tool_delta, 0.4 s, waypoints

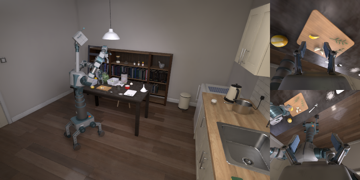R -438 494 2154, 0 100 0, 70 0 -71, 96. L -594 936 2380, 0 100 0, 99 0 14, 56. Base. Camera 1022, 1 40 92, 100 -3 0

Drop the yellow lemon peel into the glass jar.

R500499501500500500500 L500502510500501497500 B500500500
